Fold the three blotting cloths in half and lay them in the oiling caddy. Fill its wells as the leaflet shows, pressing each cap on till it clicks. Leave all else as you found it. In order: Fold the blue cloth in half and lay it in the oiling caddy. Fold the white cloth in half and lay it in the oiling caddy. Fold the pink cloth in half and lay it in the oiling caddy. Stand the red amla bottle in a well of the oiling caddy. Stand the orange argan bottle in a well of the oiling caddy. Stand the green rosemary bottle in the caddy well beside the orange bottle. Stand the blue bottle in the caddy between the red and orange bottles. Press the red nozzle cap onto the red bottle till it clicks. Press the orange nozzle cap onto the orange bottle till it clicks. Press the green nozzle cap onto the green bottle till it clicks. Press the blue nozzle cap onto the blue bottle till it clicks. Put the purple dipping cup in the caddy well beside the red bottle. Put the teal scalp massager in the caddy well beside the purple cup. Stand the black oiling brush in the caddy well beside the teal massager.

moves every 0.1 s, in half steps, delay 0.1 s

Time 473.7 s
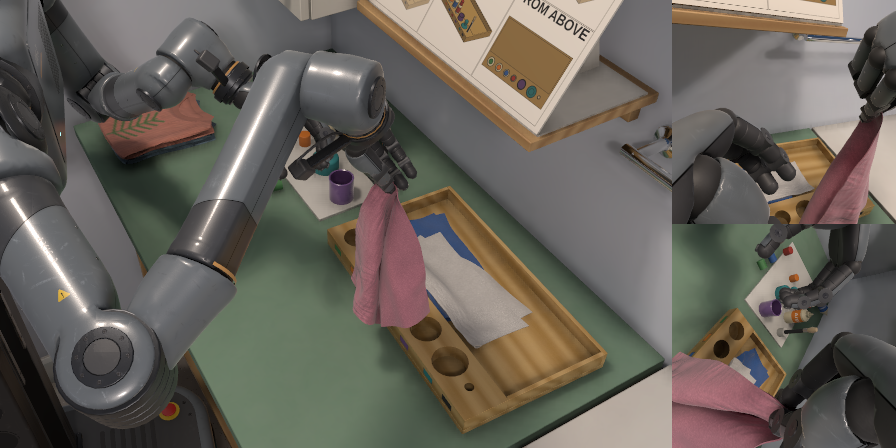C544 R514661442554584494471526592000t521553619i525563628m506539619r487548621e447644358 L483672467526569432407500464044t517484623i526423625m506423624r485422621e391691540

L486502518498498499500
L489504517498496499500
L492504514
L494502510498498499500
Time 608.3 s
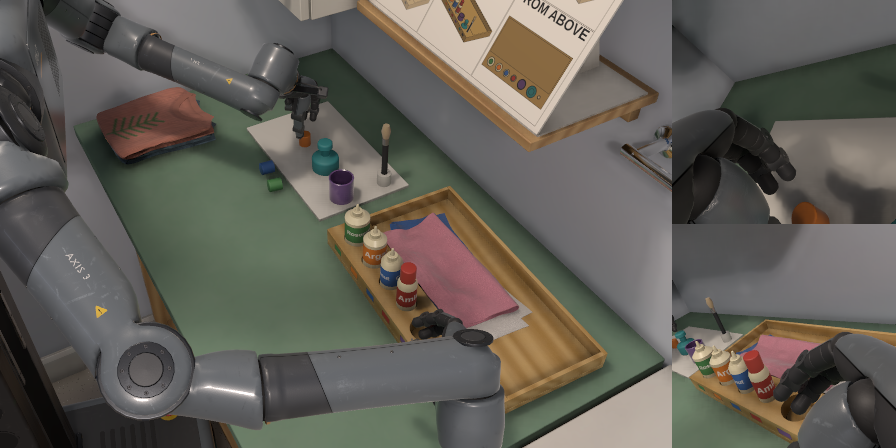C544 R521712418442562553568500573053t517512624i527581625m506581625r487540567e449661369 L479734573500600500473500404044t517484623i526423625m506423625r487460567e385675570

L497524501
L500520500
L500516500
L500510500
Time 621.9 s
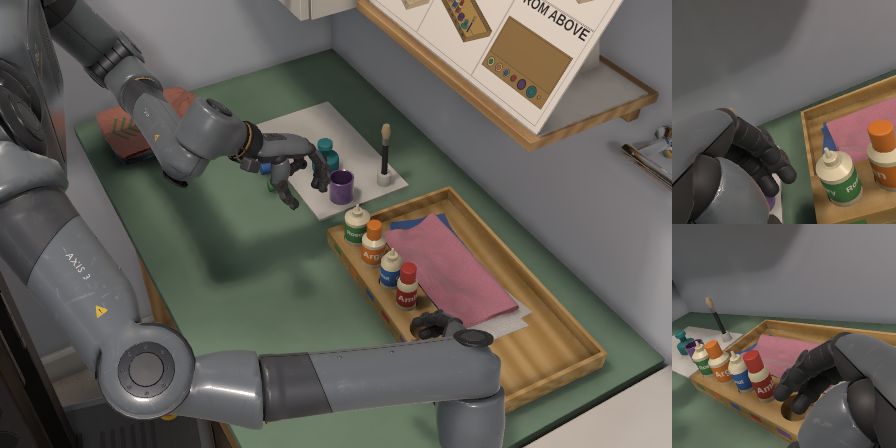C544 R521712418442562553568500573053t517512624i527581625m506581625r487540567e449661369 L483712496528596492428515432038t516481624i526426625m506426625r487460566e396683554

L493530560482440471500e430536454
L480540574483432467500e419534445
L462548582487430464500e413528438
L442554584493430465500e410520435
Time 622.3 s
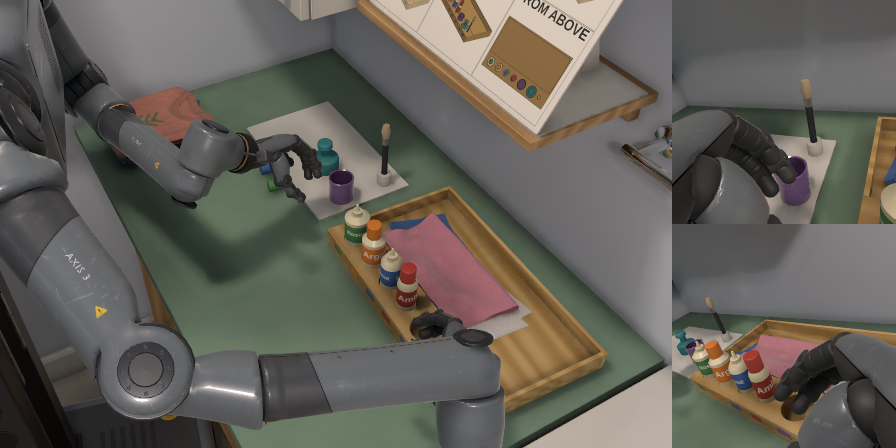C544 R521712418442562553568500573053t517512624i527581625m506581625r487540567e449661369 L482718508548588495464515408038t516481624i526426625m506426625r487460566e381691544

L427556578500436468500e413512432
L418552568505444472500e421504435
L417546554507454477500e431496441
L428538539508466482500e446494452
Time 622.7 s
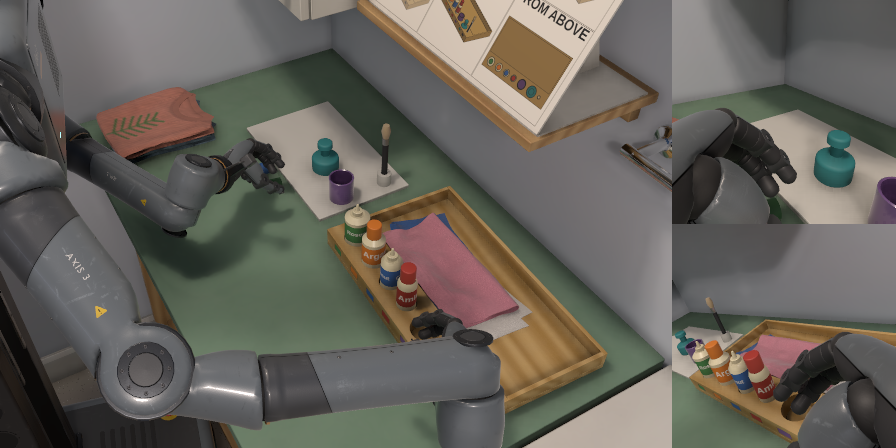C544 R521712418442562553568500573053t517512624i527581625m506581625r487540567e449661369 L465731529564573525520515403038t516481624i526426625m506426625r487460566e362694530

L444528527507476488500e462494465
L466514514505486493500e479496478
L487506505e491498490
hold
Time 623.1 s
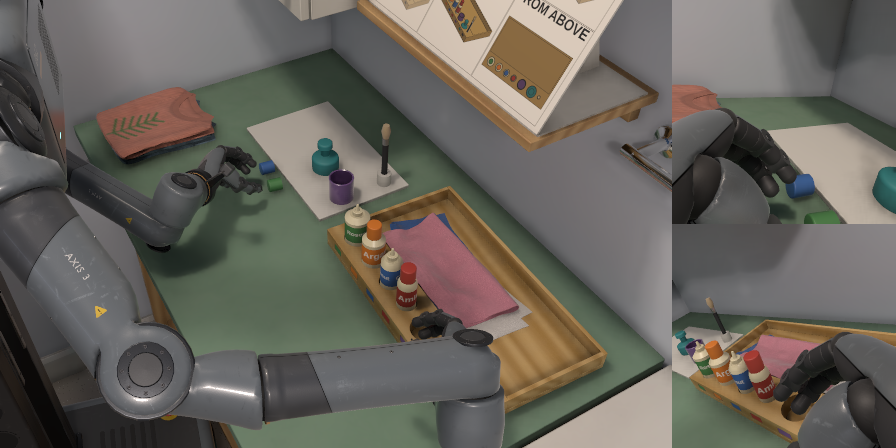C544 R521712418442562553568500573053t517512624i527581625m506581625r487540567e449661369 L455735534565566538536517408038t516481624i526426625m506426625r487460566e352692523

hold
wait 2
L501502503
L505504504
L508506506
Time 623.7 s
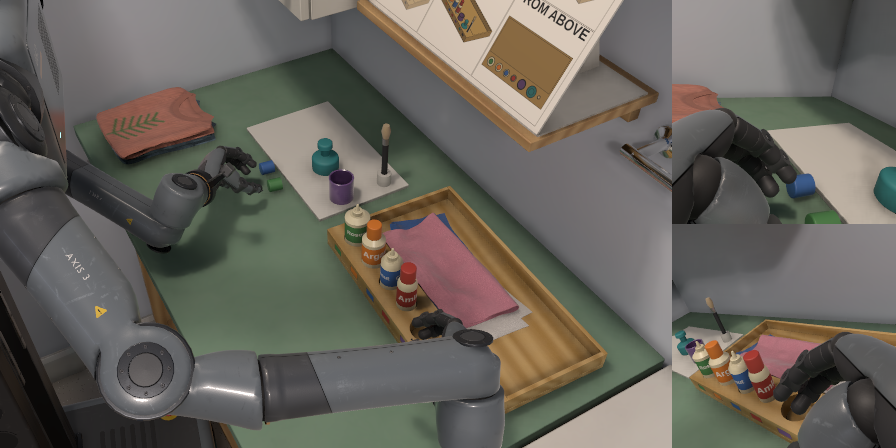C544 R521712418442562553568500573053t517512624i527581625m506581625r487540567e449661369 L455736534565566538536517408038t516481624i526426625m506426625r487460566e352692522

L510508506500502500500
L513510510
L515514511500502500500
L515516511500502500500
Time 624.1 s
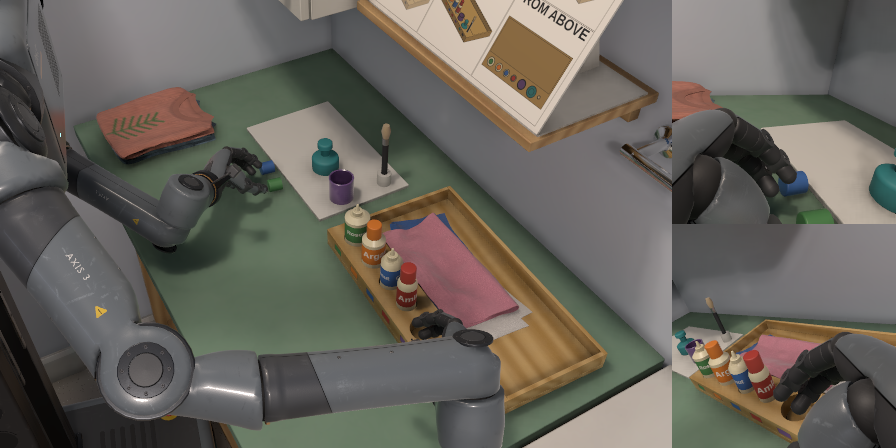C544 R521712418442562553568500573053t517512624i527581625m506581625r487540567e449661369 L458738536565566537535517408038t516481624i526426625m506426625r487460566e354693523

L515514511500502500500
L516516509
L514516508
L512512507
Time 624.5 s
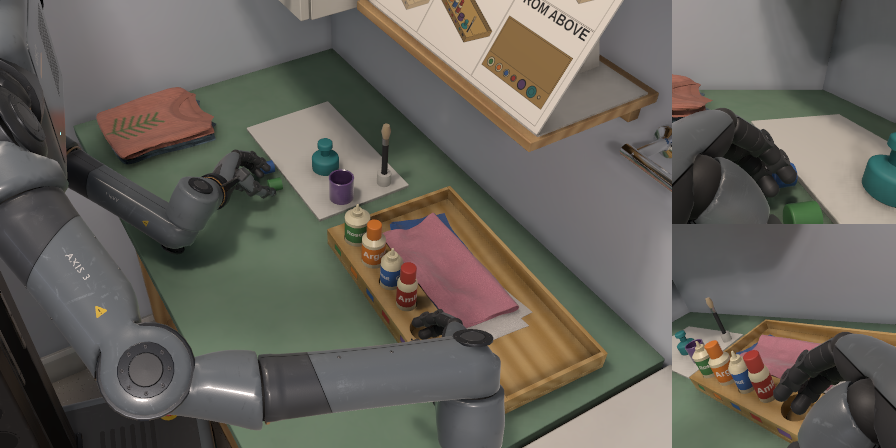C544 R521712418442562553568500573053t517512624i527581625m506581625r487540567e449661369 L461741538566566537534517408038t516481624i526426625m506426625r487460566e358694524

L510510506
L508508506
L505506504
hold
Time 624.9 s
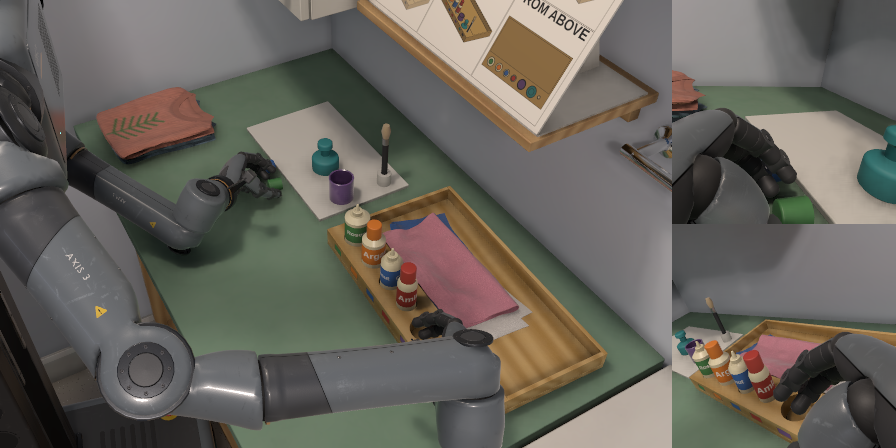C544 R521712418442562553568500573053t517512624i527581625m506581625r487540567e449661369 L464743539566566537534517408038t517481624i526426625m506426625r487460566e360694524

L502502501
hold
hold
hold
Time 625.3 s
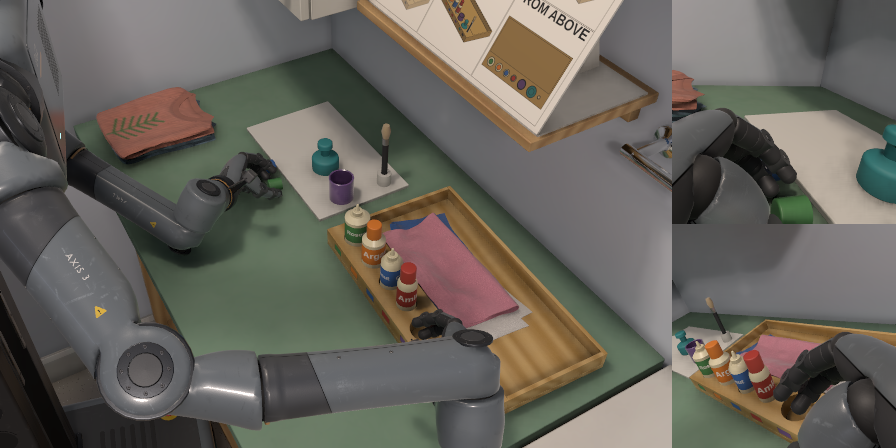C544 R521712418442562553568500573053t517512624i527581625m506581625r487540567e449661369 L464744539566566536534517407038t517480623i526426625m506426625r487460566e361694524

Lt500498500i500503500m500503500
Lt500496500i499506500m500505500
Lm500505500
Lt500496500i499506500m500505500
Lt499496500i499506500m500505500
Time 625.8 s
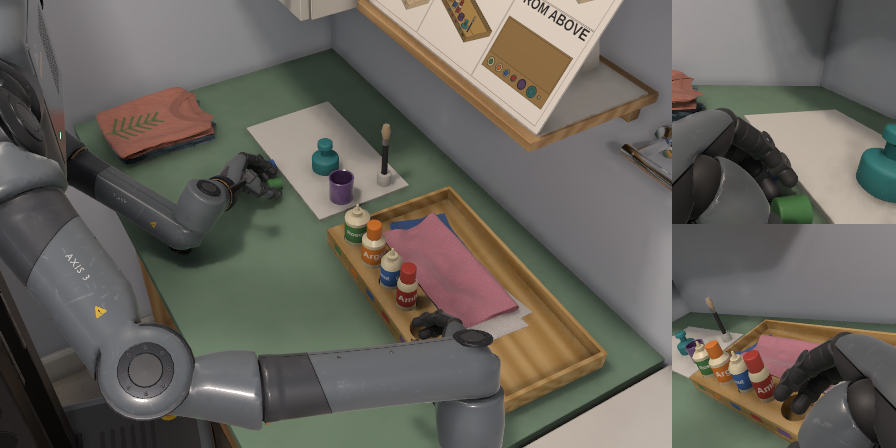C544 R521712418442562553568500573053t517512624i527581625m506581625r487540567e449661369 L464744539566566536534517407031t517478624i526430625m506430625r487460566e361694524

Lt499496500i499506500m500505500
Lt499496500i499506500m500505500
Lt500496500i499506500m500505500
Lt500498500i499506500m500505500
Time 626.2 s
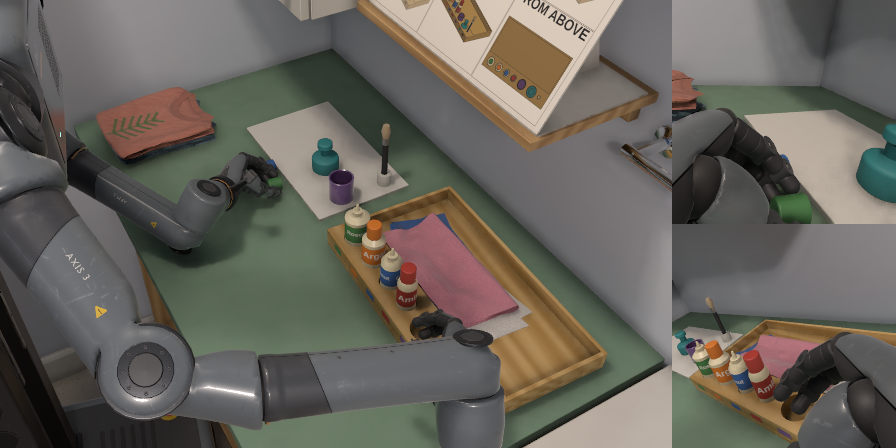C544 R521712418442562553568500573053t517512624i527581625m506581625r487540567e449661369 L464744539566566536534517407021t517474624i525437625m506436625r487460566e361694524

Lt500501500i500501500m500503500
L500502500t501489498i500506498m500505498r500500499
R500500500 Lt502479494i499510496m500509496r500500497
Lt503471490i499514495m500512494
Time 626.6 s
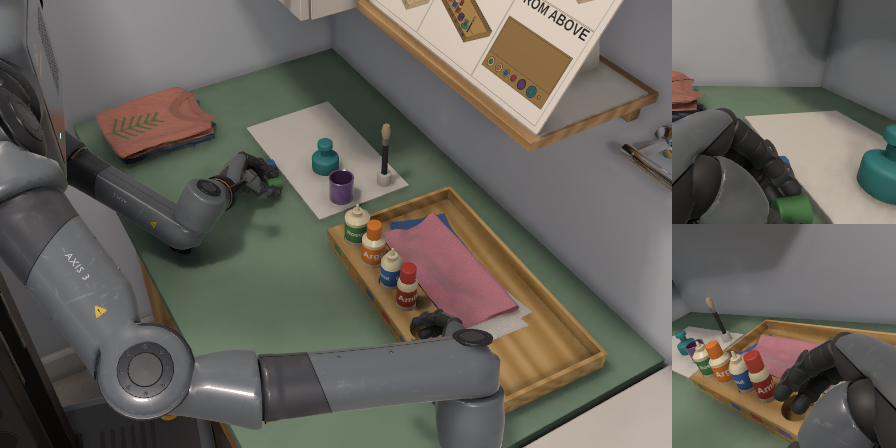C544 R521712418442562553568500573053t517512624i527581625m506581625r487540567e449661369 L464744540566566537534518408020t517475624i525439626m506437625r487460566e361694524

Lt503474491m500512494r500500497
Lt503473491i499515495m500514494r500500497
Lt503474491i499515494
Lm500513494r500500497
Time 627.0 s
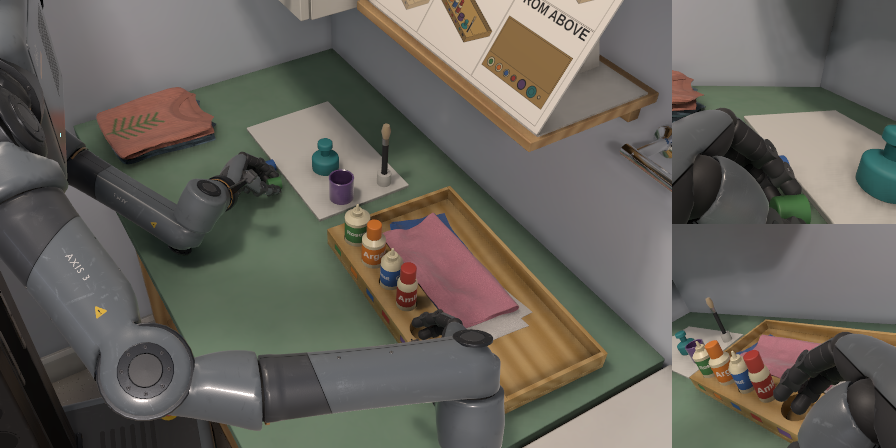C544 R521712418442562553568500573053t517512624i527581625m506581625r487540567e449661369 L464744540566566537534518408016t517471623i525440625m506438625r487460563e361694524

L500500500
L498490499r500499497
L496478498t503476492i499513495m500511495
L496470498501502503500t503481494i499510497m500508497r500499498
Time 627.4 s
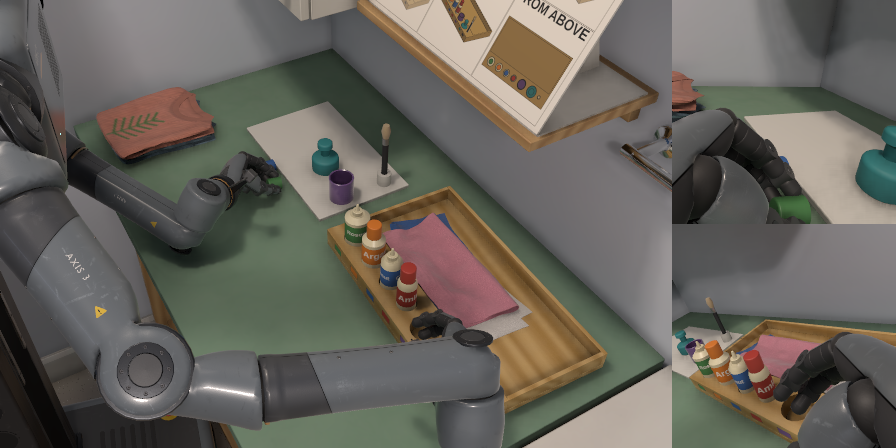C544 R521712418442562553568500573053t517512624i527581625m506581625r487540567e449661369 L464743539566566536534517407015t516472624i525441625m506439624r487459559e360694524

L495464496503506508500r500499498
L498462488507510516500
L501462483509514521500i499511496m500509496r500499499
L504464476509516521500
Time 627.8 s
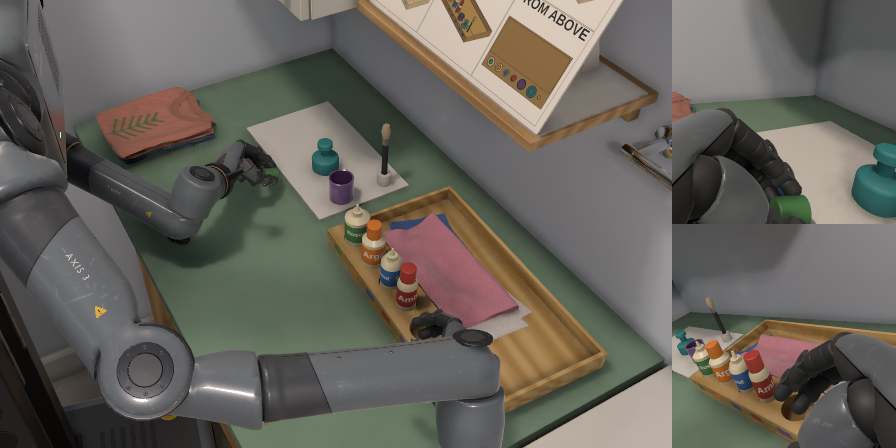C544 R521712418442562553568500573053t517512624i527581625m506581625r487540567e449661369 L463736539564568535530520407016t517472624i525440625m506439625r487458557e358694524

L508468471508516523500e507500509
L512470466510516524500e521502517
L513474464510516524500e528504520
L515476463510516524500e528504510
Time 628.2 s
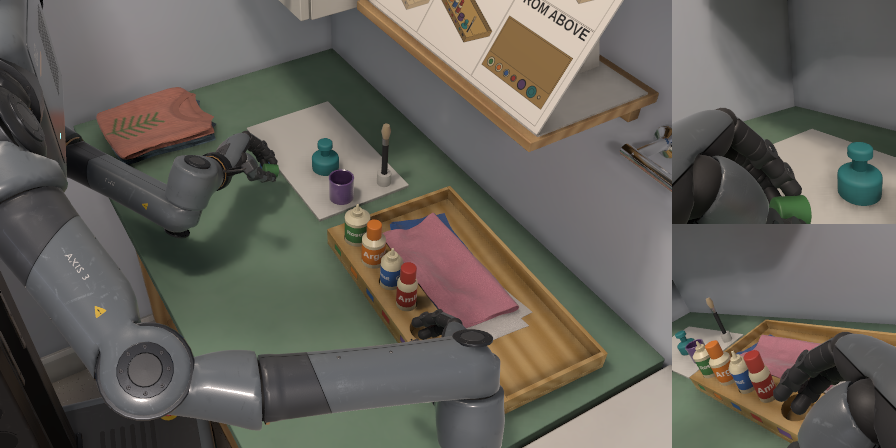C544 R521712418442562553568500573053t517512624i527581625m506581625r487540567e449661369 L464729533555576533514530406016t517472624i525440625m506439625r486458556e359694526

L518478462508516523500
L519480460508516523500
L520480463510518524500
L518480466510518524500
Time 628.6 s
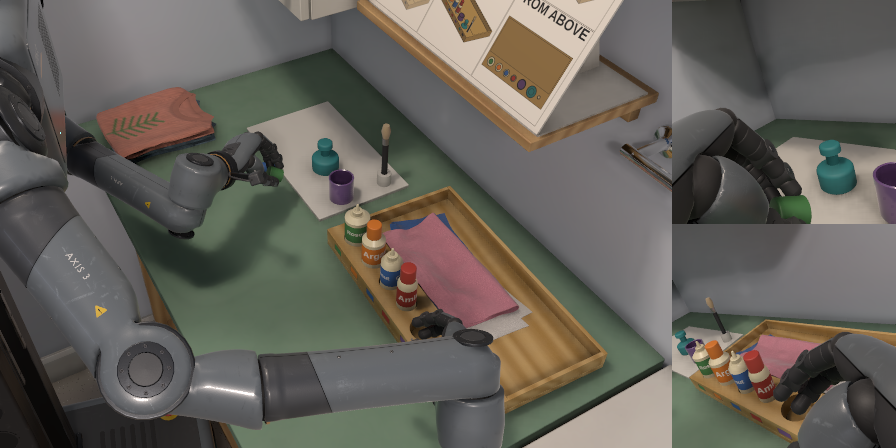C544 R521712418442562553568500573053t517512624i527581625m506581625r487540567e449661369 L467723523544584532493539408016t517472624i525441625m506439625r486458556e366695526

L519480471508516523500
L520482472508516523500
L522482472508516523500
L524480473508516523500
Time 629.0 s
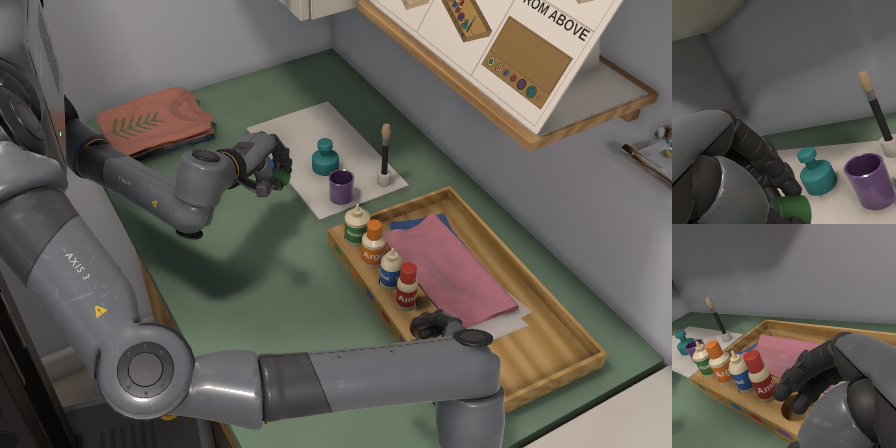C544 R521712418442562553568500573053t517512624i527581625m506581625r487540567e449661369 L471719516533588533474542413016t517472624i525441625m506439625r486458556e372695524

L524480473508516523500
L524482473510516524500
L524482473510518524500
L526482474508518523500e542496493
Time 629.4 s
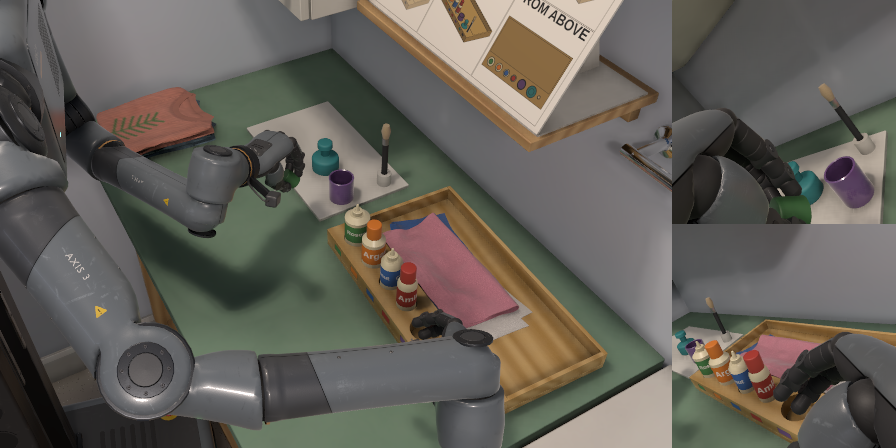C544 R521712418442562553568500573053t517512624i527581625m506581625r487540567e449661369 L476715510521591536456542421016t517472624i525441625m506439625r486458556e380695521

L526482474508516523500e544494492
L526484474508516523500
L528486475508516523500
L527488477508516523500
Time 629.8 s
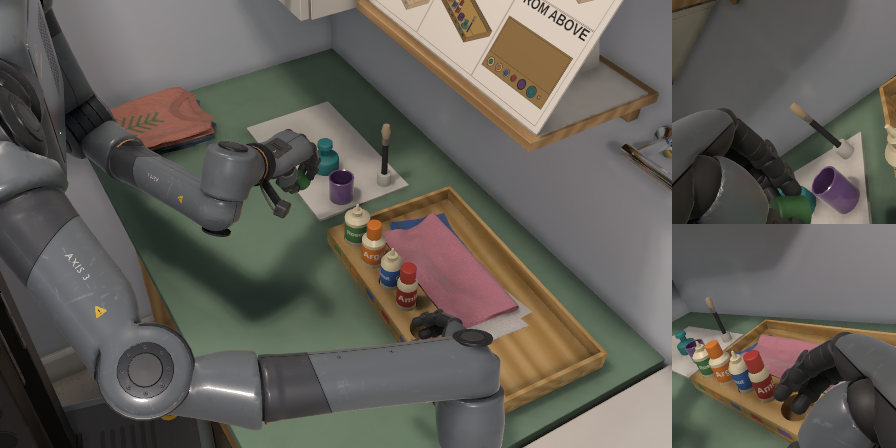C544 R521712418442562553568500573053t517512624i527581625m506581625r487540567e449661369 L482711504509591541439537430016t517472624i525441625m506439625r486458556e390694519

L527488477508516523500e549486496
L528488479508516523500e557482508
L530490480508516523500t502479493i499511496e556478510
L530494480508516523500t502476492i499513495m500510495e555476508
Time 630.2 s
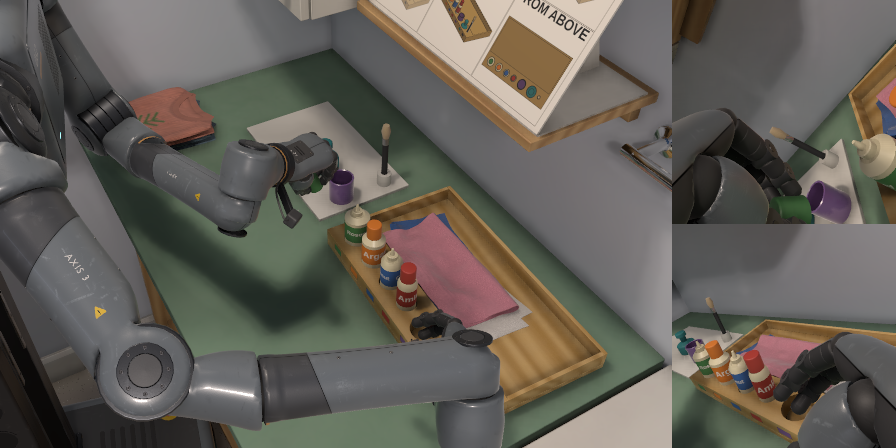C544 R521712418442562553568500573053t517512624i527581625m506581625r487540567e449661369 L487709499499589546425530441016t517472624i525441625m506439625r486458556e401690518

L528494479508516523500t502480494i499511496m500508497e553474507
L529496482508516523500t503478493i499512496m500509496e552474506
L530498484508518523500t503475491i499513495m500511495e550470505
L536504491508518523500t504473490i499514494m500512494e550468505
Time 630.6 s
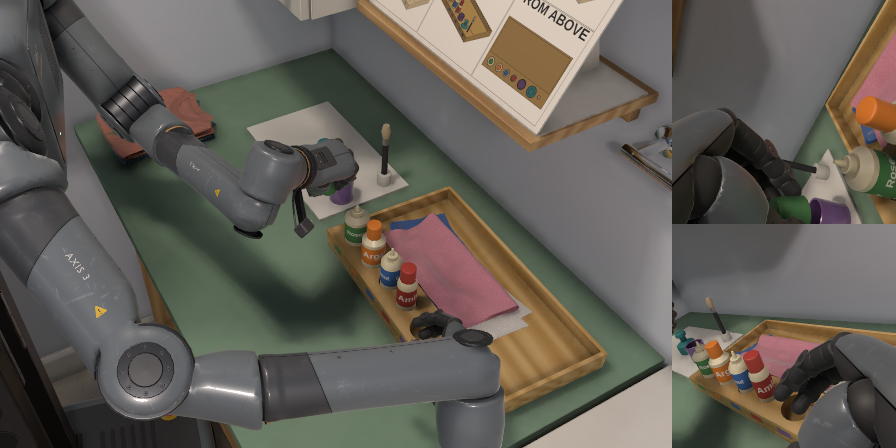C544 R521712418442562553568500573053t517512624i527581625m506581625r487540567e449661369 L494708495489584554414519453015t516472624i525441625m506439625r486458556e413685519

L543510496508516523500e550464504
L539514499505512519500i499514495m500512495e544466503
L532514500505510515500e535472504
L521518502503508508500e522482505
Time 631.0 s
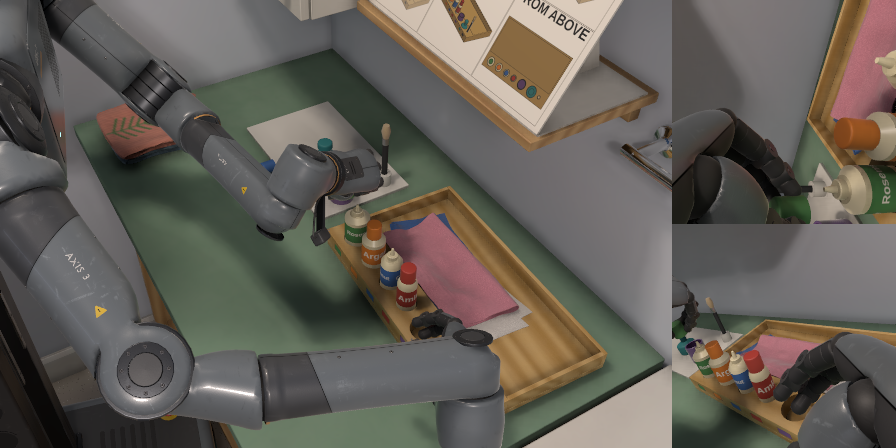C544 R521712418442562553568500573053t517512624i527581625m506581625r487540567e449661369 L502710493482578561406506465015t516471623i525441625m506439624r486458556e424677519

L512518503e511490505
L506510502498500499500t503477492i499513495m500511495
Lt502481494i499511496m500509496
hold
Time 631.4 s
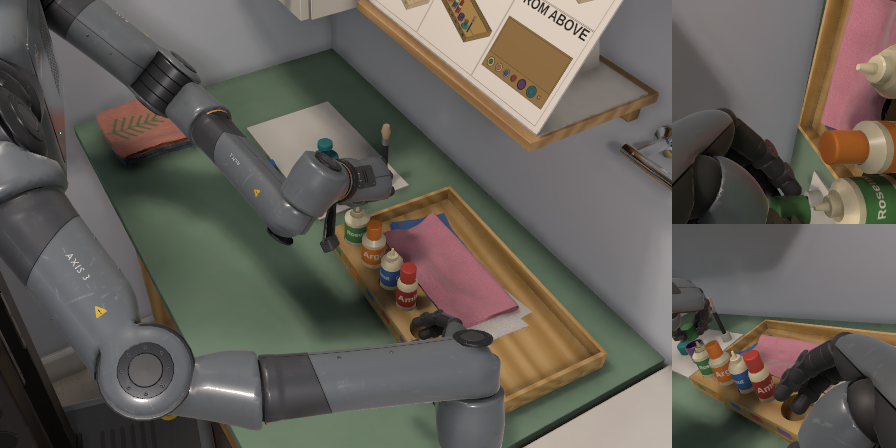C544 R521712418442562553568500573053t517512624i527581625m506581625r487540567e449661369 L505713494482576563405503468015t516471623i525440625m506439625r486458556e427674520

hold
Lt503481494
L499500502498500499500
L501502503
L501502503497500497500
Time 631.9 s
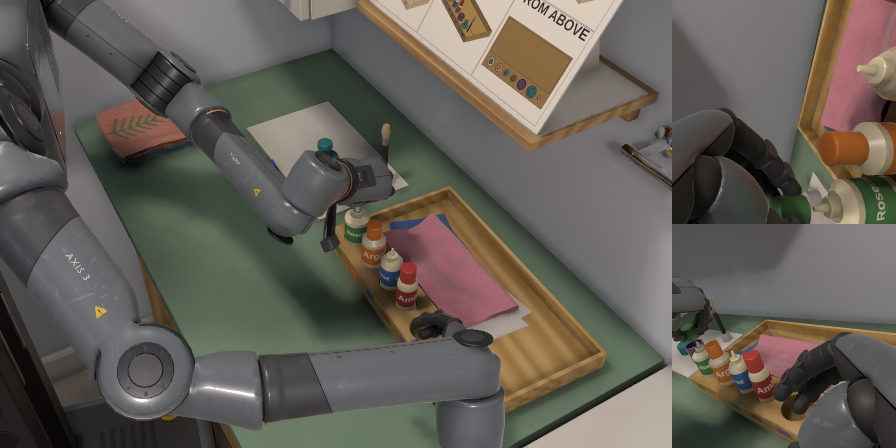C544 R521712418442562553568500573053t517512624i527581625m506581625r487540567e449661369 L505713493482576562405503468015t517472623i525440625m506439625r486458556e427674520

L499504502495500496500
L499504502495500496500
L499506502
L499508502
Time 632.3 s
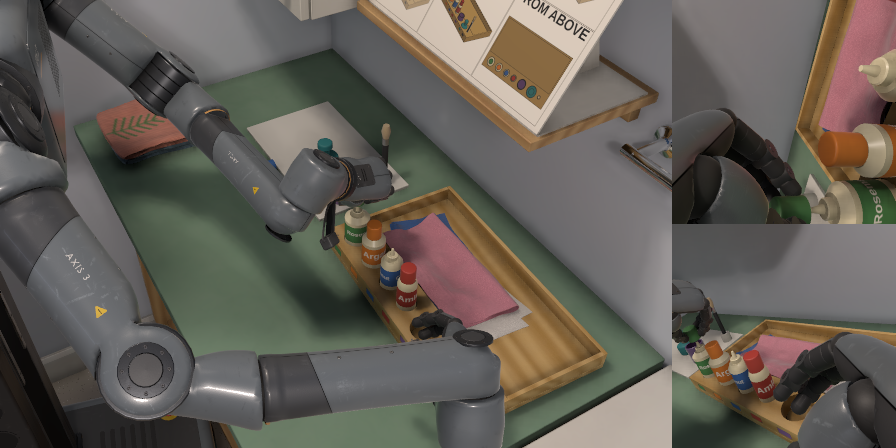C544 R521712418442562553568500573053t517512624i527581625m506581625r487540567e449661369 L505714494484579560405505468015t517472623i525440625m506439625r486458556e426675521

L500510500
L500510500
L500510500
L500510500
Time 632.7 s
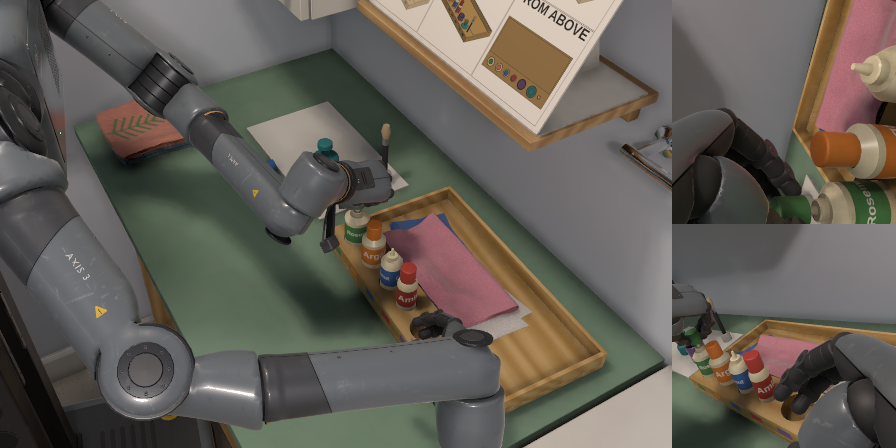C544 R521712418442562553568500573053t517512624i527581625m506581625r487540567e449661369 L505716494484579559405505468015t517472623i525440625m506439625r486458556e425676521

L500510500
L500508500
L500508500
L500506500
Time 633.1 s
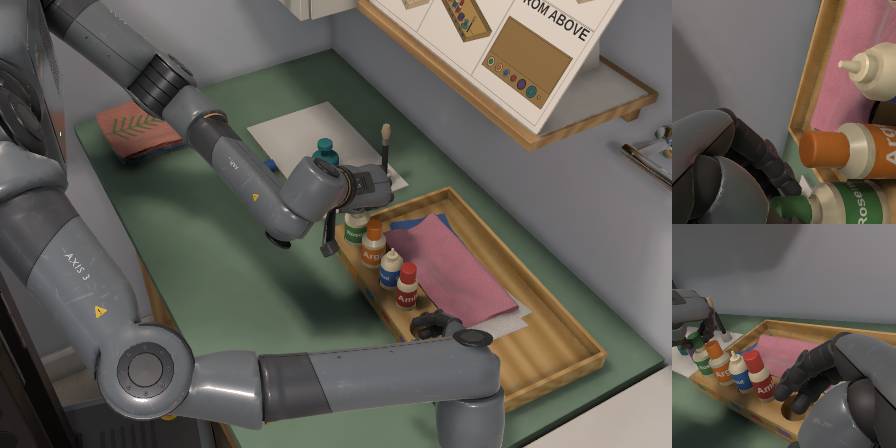C544 R521712418442562553568500573053t517512624i527581625m506581625r487540567e449661369 L505718494484579559405505468015t517472623i525440625m506439625r486458556e425676521

L497508501t503478493i499512496m500510496
Lt504476492i499513495m500511495
L499508502t505473491i499514495m500513495
hold
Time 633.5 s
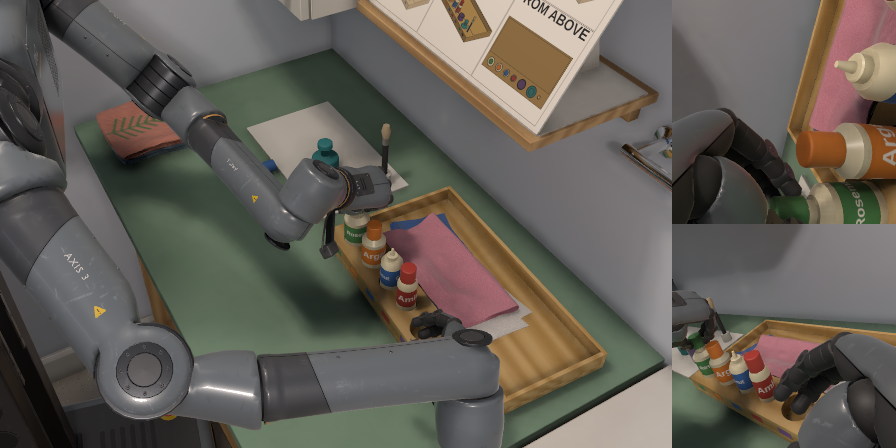C544 R521712418442562553568500573053t517512624i527581625m506581625r487540567e449661369 L505719494484579559405505468015t515471623i525441625m506438625r486458556e425676520

Lm500513494
hold
L499506502
L499504502
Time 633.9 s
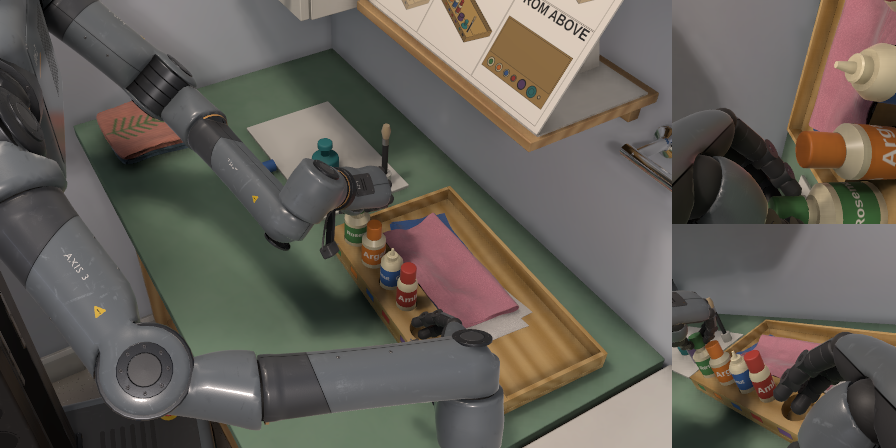C544 R521712418442562553568500573053t517512624i527581625m506581625r487540567e449661369 L505719494484579559405505468015t515471623i525441625m506438625r486458556e425676520

L499500502
L499498502
hold
L498498499t505477492i499513495m500512495
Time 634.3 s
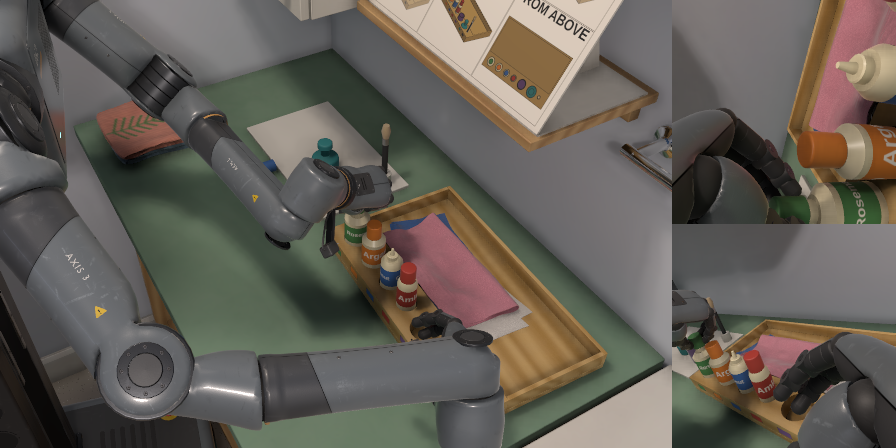C544 R521712418442562553568500573053t517512624i527581625m506581625r487540567e449661369 L505718494484579559405505468015t516471623i525441625m506438625r486458556e425676521

Lt504481494i499511496m500509496
L498502499
L500504500
L500506500
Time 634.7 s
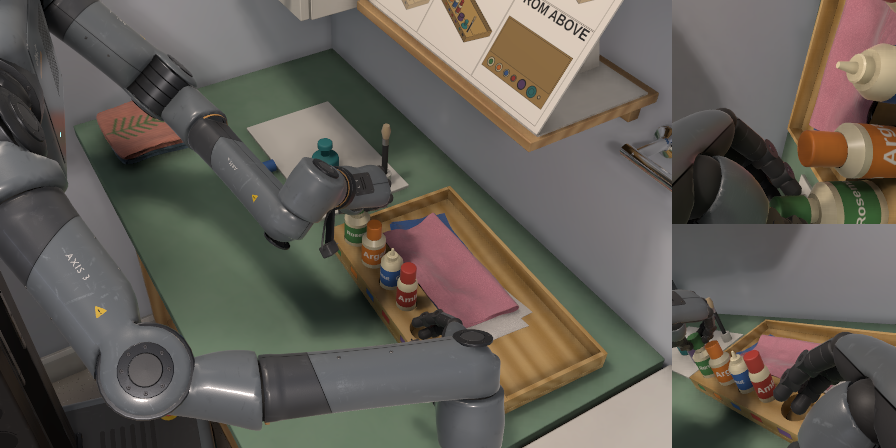C544 R521712418442562553568500573053t517512624i527581625m506581625r487540567e449661369 L505718494484579559405505468015t517471624i525440625m506439625r486458556e425676520

L500504500
L500504500
L500504500
hold
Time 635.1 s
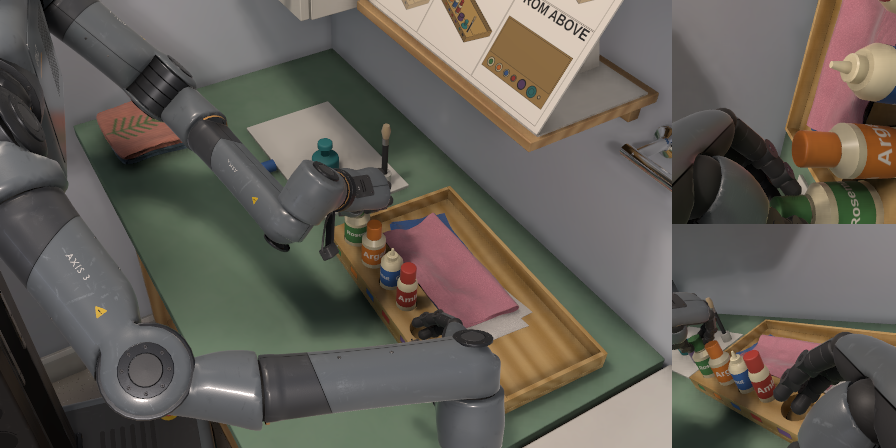C544 R521712418442562553568500573053t517512624i527581625m506581625r487540567e449661369 L505719494484579559405505468015t518471624i525440625m506439625r486458556e425676520

hold
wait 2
L499502502t501481494
L499504502
L500504500
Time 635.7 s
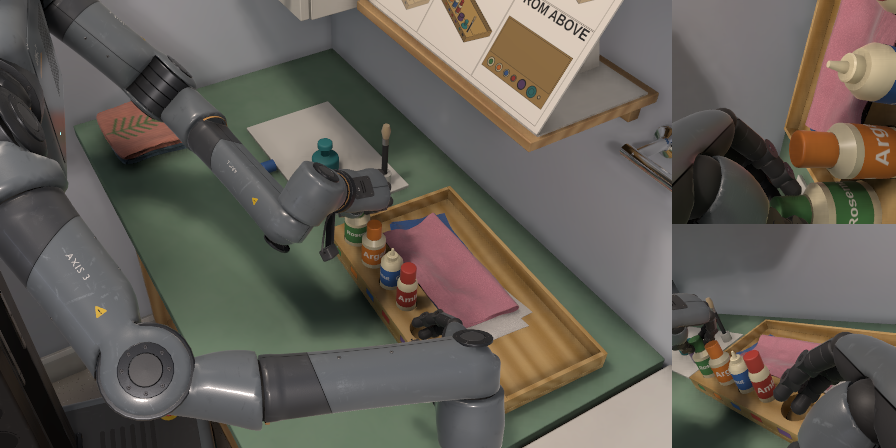C544 R521712418442562553568500573053t517512624i527581625m506581625r487540567e449661369 L505720494484579559405505468015t518471624i525440625m506439625r486458556e425676520

L500506500
L500506500t503480494i499512496
L500508500t504477492i499513495m500511495
Lt504475491i499514495m500512495
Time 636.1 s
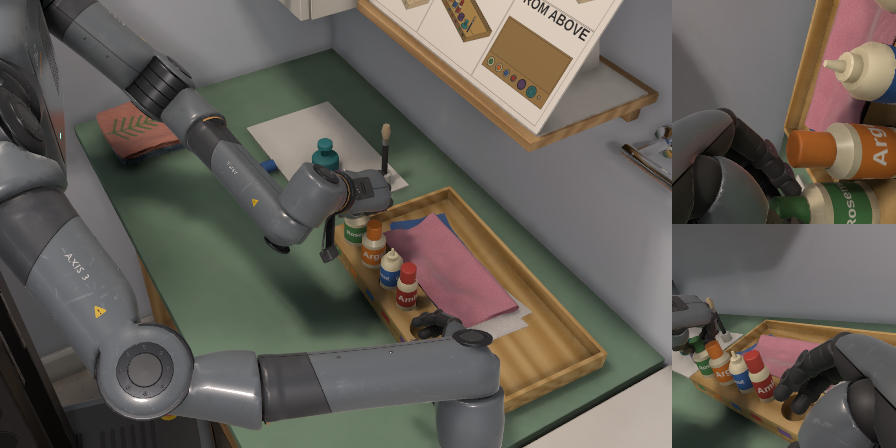C544 R521712418442562553568500573053t517512624i527581625m506581625r487540567e449661369 L505720493484579559405505468015t516471623i525441625m506438625r486458556e425676520

L499510502t504473491
hold
Lt505474491
L499508502
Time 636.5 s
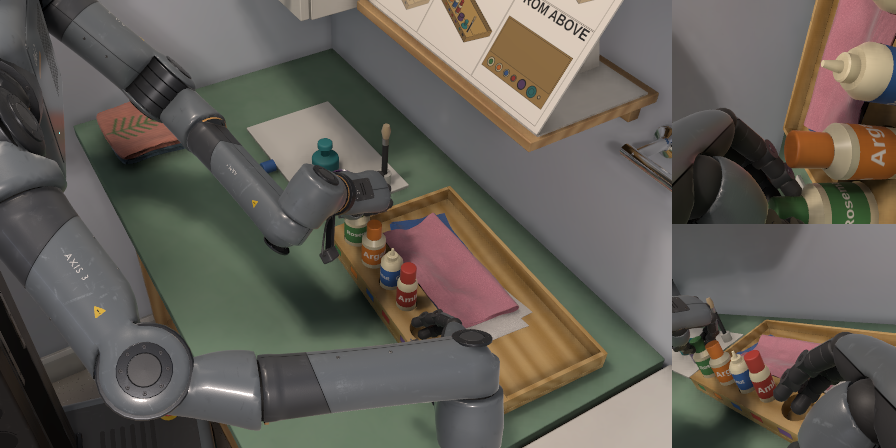C544 R521712418442562553568500573053t517512624i527581625m506581625r487540567e449661369 L505721493484579560405505468015t515471623i525441625m506438625r486458556e425676520

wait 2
L499504502
L499502502
L499500502
L499496502
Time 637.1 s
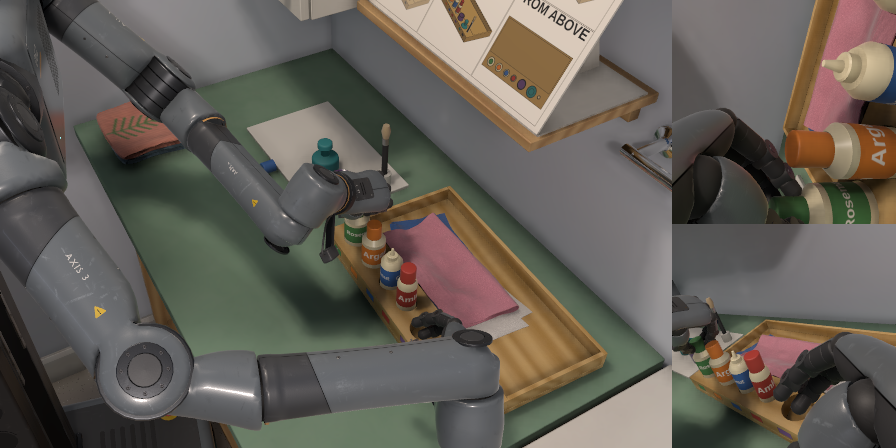C544 R521712418442562553568500573053t517512624i527581625m506581625r487540567e449661369 L505721493484579559405505468015t516471623i525441625m506438625r486458556e425676520

L500492500
L500488500t505480494i499511496m500510496
L500490500t504481494m500509496
hold
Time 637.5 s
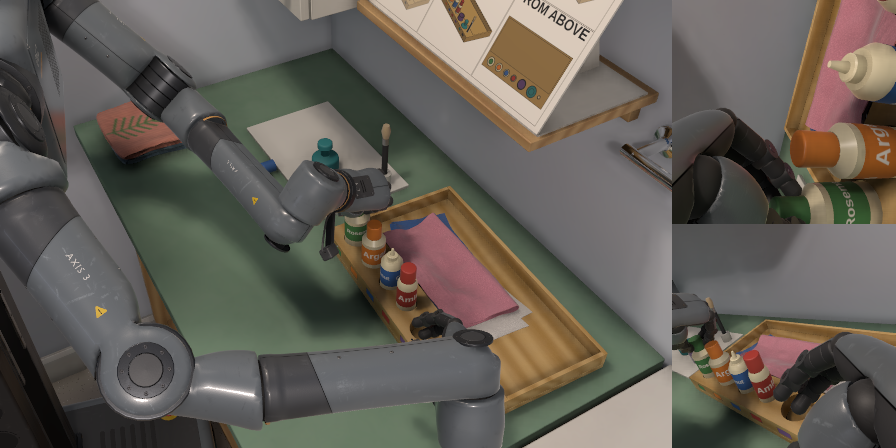C544 R521712418442562553568500573053t517512624i527581625m506581625r487540567e449661369 L505720493484579559405505468015t516471623i525441625m506438625r486458556e425676520

hold
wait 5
L500502500
L500506500
L500506500
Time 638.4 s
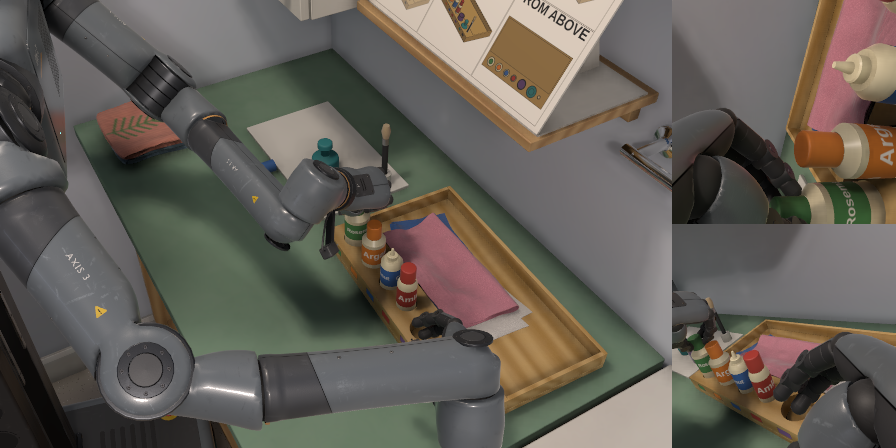C544 R521712418442562553568500573053t517512624i527581625m506581625r487540567e449661369 L505719494484579559405505468015t517472623i525441625m506438625r486458556e425676520

L500506500
hold
hold
Lt503480494m500510495
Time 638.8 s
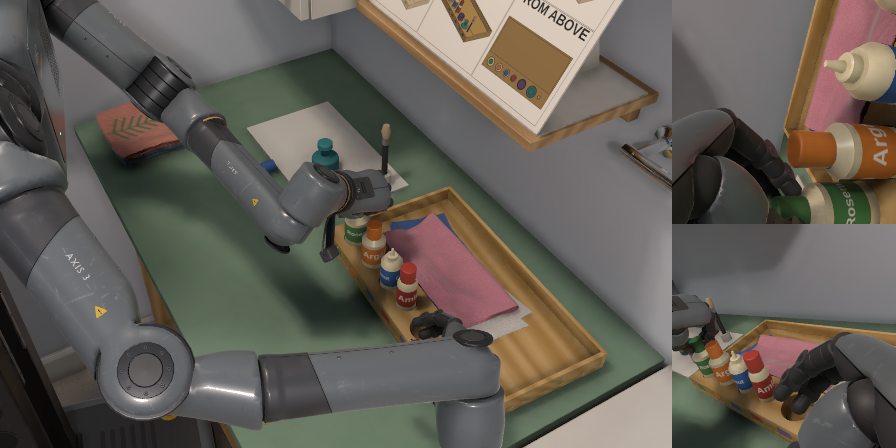C544 R521712418442562553568500573053t517512624i527581625m506581625r487540567e449661369 L505720493484579559405505468015t517472623i525441625m506438625r486458556e425676520

Lt503477493i499513496m500511495
Lt502482495i499510497m500509496
L502498501t501494499i500503499m500503499
L502496501t500501500i500499500m500499500
L500496500i500498500m500498500
Lt501501500i500498500m500498500
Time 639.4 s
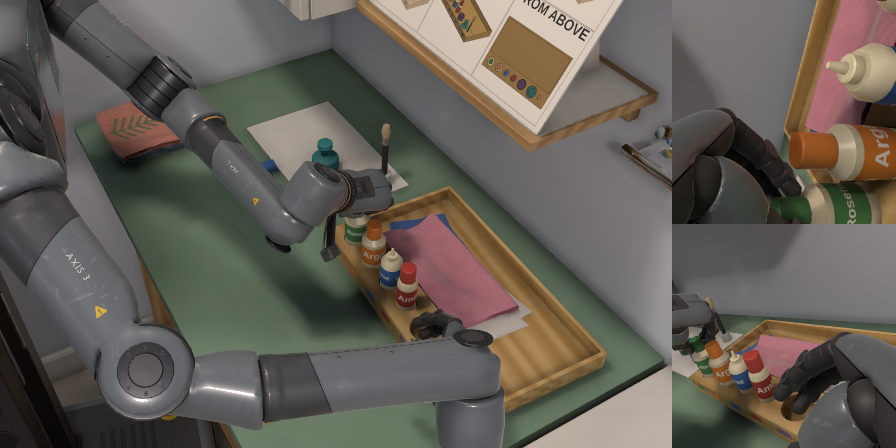C544 R521712418442562553568500573053t517512624i527581625m506581625r487540567e449661369 L505720493484579559405505468018t517473624i525440625m506438625r486458556e425676520

L498496499t501502500i500498500m500498500
L500494500t500505499i501493499m500494499r500501502
L500492500t500510499i501487499m500489499r500501505
L499488502t500507500m500491500r500501505
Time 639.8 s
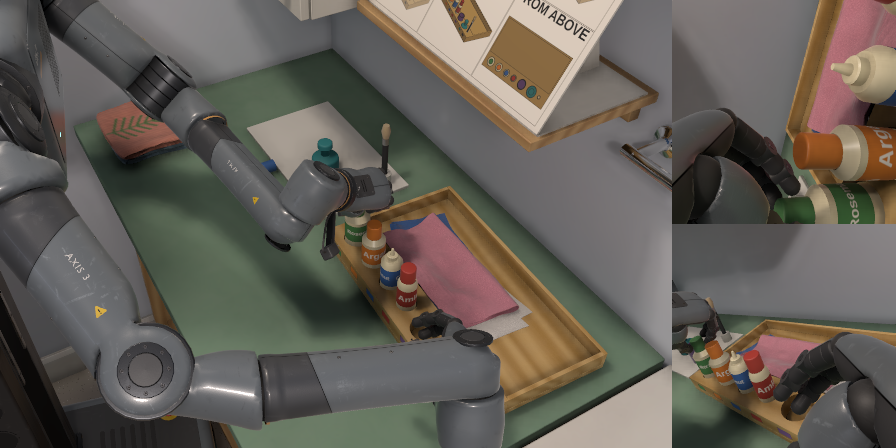C544 R521712418442562553568500573053t517512624i527581625m506581625r487540567e449661369 L505719493484579559405505468026t517476623i525435625m506433625r487458557e425676520

L496472505497500497500t500503500i501493500m500495500r500501505
L492458508493500495500r500501505
L485470511488498493500r500501505e488508534
L477490514481496488500t500499500
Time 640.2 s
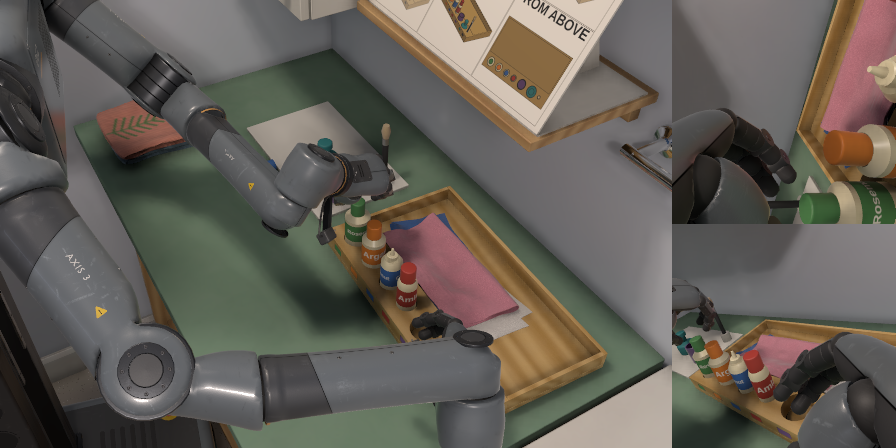C544 R521712418442562553568500573053t517512624i527581625m506581625r487540567e449661369 L504712494486582556406506468039t517481623i526426625m506426625r487460564e424677523

L466500514477496486500
L458498513476496486500
L446498515478496485500
L437498515478496485500
